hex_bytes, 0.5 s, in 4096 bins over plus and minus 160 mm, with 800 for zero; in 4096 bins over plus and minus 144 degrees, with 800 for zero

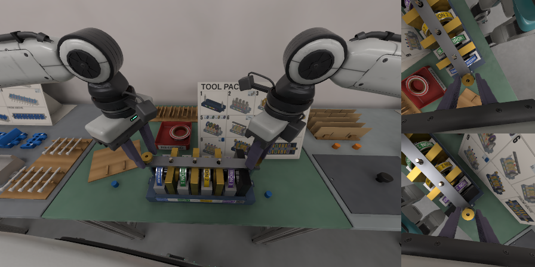R 154 319 209, 0 100 0, 79 0 61, 40. L -154 320 217, 0 100 0, -42 0 -91, 40. Base. Head 10 46. Camera 478, 0 72 70, 100 0 0

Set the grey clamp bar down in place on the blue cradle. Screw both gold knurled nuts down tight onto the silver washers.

8018027FD8038034AFB058038017F47FA8004AAB05800800800800800
